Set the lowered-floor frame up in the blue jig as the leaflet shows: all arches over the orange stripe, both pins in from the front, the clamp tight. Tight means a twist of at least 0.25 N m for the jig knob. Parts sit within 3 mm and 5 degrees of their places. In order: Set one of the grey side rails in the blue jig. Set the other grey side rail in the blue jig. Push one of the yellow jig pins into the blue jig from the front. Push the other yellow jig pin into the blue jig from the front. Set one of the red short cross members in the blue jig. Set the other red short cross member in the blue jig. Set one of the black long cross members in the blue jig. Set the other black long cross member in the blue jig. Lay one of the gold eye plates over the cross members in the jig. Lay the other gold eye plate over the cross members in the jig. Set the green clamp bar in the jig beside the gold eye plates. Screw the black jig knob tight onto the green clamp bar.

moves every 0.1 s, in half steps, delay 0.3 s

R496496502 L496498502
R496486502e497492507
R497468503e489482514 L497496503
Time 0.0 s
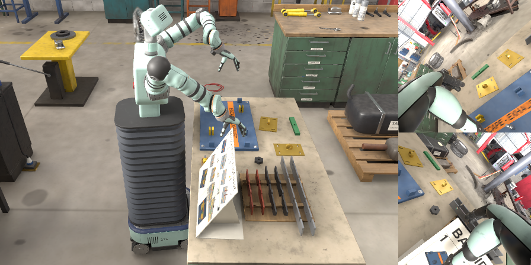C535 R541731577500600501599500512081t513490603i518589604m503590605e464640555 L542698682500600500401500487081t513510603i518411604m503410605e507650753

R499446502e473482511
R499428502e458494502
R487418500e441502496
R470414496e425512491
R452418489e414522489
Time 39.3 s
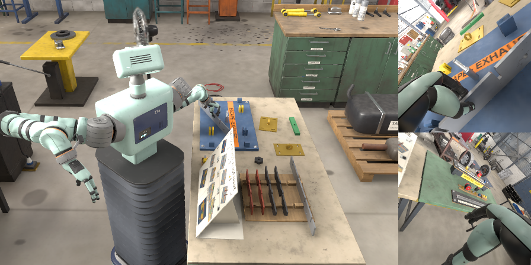C535 R413701455500600500574500433081t513490603i518589604m503590605e336673510 L526778692500600500409500458001t514465604i518451605m503451605e442754653

hold
L503496500e496494505
L503494500e491486511
L503490500e489484514
L501486498e490484515
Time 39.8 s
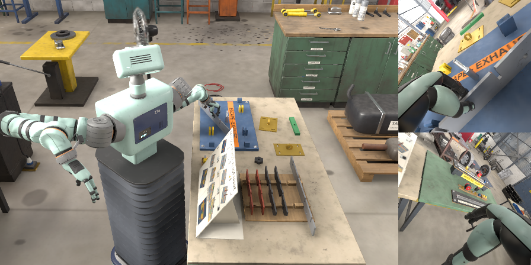C535 R413701455500600500574500433081t513490603i518589604m503590605e336673510 L526778692500600500409500459000t514464604i518452605m503452606e442754653

L503484497e493488512
L503484497
hold
L500488497
hold
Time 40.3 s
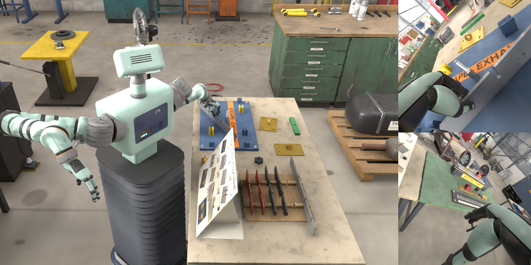C535 R413701456500600500574500433081t513490603i518589604m503590605e336673510 L526777692500600500409499458000t514464604i518451606m503451606e440750656

hold
hold
hold
Lt500478489
Lt499478489
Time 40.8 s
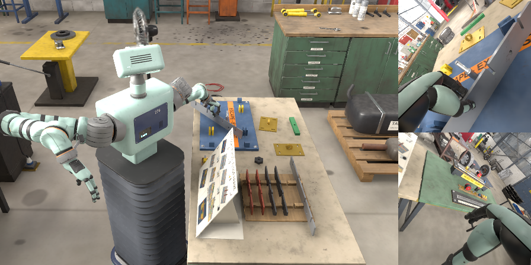C535 R413701455500600500574500433081t513490603i518589604m503590605e336673510 L526776692500600500409499458000t516464604i518450606m503453605e440750656

Lt498478489
Lt497478488
Lt496478488
hold
Lt500479489m501500500
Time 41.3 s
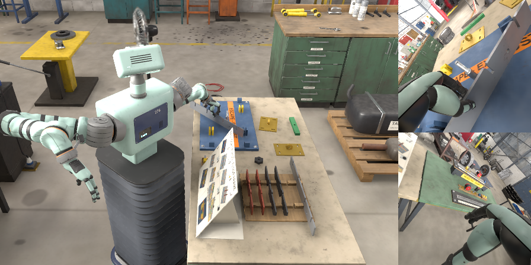C535 R413701455500600500574500433081t513490603i518589604m503590605e336673510 L526776692500600500409499458000t516464604i518450606m503453605e440750656

hold
Lt500479489
Lm501506498
Lt499481490i499515494m501509496
hold
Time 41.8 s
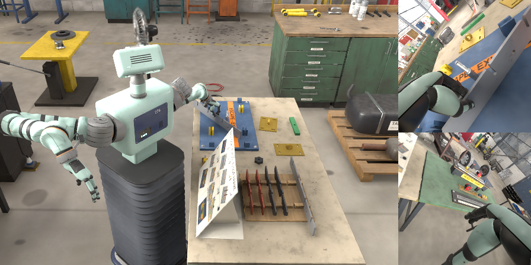C535 R413701455500600500574500433081t513490603i518589604m503590605e336673510 L526776692500600500409499458000t515462603i519449606m504450607e440750656

hold
hold
hold
hold
hold
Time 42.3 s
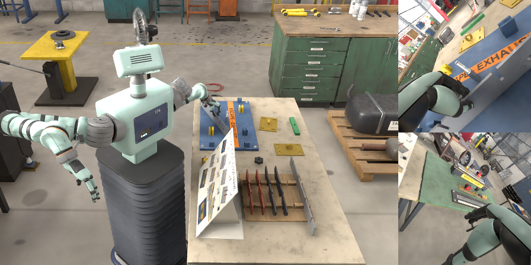C535 R413701455500600500574500433081t513490603i518589604m503590605e336673510 L526776692499600500409499458000t513462603i520450606m505449607e440750656

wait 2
L500492497500496500500
L500492497500492500500
L500490497501490498500
L498490496501488498500
L498494499500490500500
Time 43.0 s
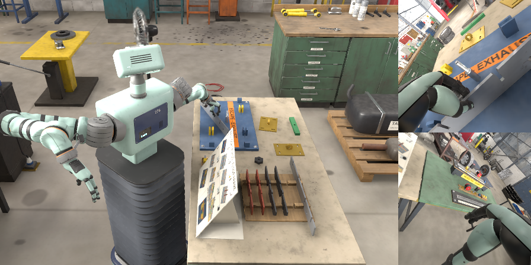C535 R413701455500600500574500433081t513490603i518589604m503590605e336673510 L526776692499600500410499457000t513462603i520450606m505449607e440750656

L500498497500494500500
L500498497
L498500496t504481491e491490505
L497502495t505482491e487484510
L497502495t506482491e487486507
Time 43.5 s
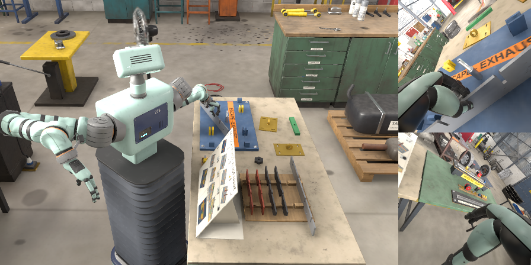C535 R413701455500600500574500433081t513490603i518589604m503590605e336673510 L526777692500600500414500449000t512462603i520450606m505448607e440752654

L498502496
Lt506481490
Lt506481490
hold
hold
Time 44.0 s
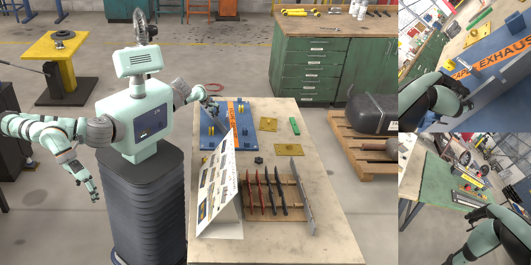C535 R413701455500600500574500433081t513490603i518589604m503590605e336673510 L525777691500600500414501449001t513463603i520451605m505448607e438749655

Lt503490496i499506498m500505498
Lt499500500i500501500m500501500
Lt500501500i500499500m500499500
L504502498t500501500i500498500m500498500
Lt501502500i500498500
Lt501502500i500497500m500497500
L502500501499506502500t501512500i499492500m500493499
L504502501499512502500t500514501i499491500m499493499
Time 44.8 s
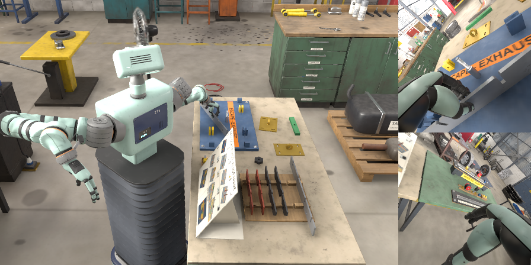C535 R413701455500600500574500433081t513490603i518589604m503590605e336673510 L525777691500600500414500449005t512465604i520449606m505447607e438749655

L504504501500516500500i498494500m499496499
L504502501500516500500m499499499
L503500500500512500500t500503500m499500499
L503500500500508500500
L503500500m499500500
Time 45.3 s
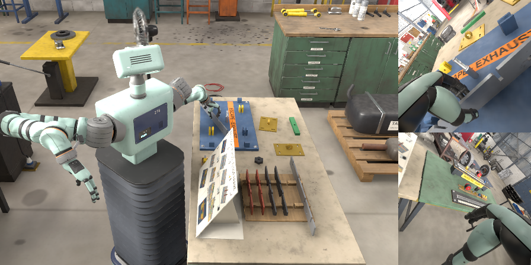C535 R413701455500600500574500433081t513490603i518589604m503590605e336673510 L525778691500600500409500458026t513479605i519440606m505440606e437748657

hold
hold
Lt500493500i500506500m500506500
Lt501481498i500510500m500511501
Li500510500m500511500
Li499512498m500509499
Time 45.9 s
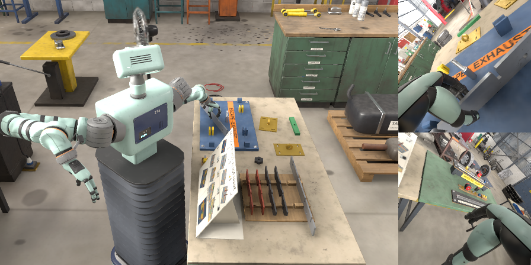C535 R413701455500600500574500433081t513490603i518589604m503590605e336673510 L525778691500600500407500462028t513481605i518440606m503440605e437747658

Lt501493499
Lt501491498i499510497m500507498
Lt502487496i499513496m501510498
Lt502483493i499515495m501510497
Lt503480491i499516494
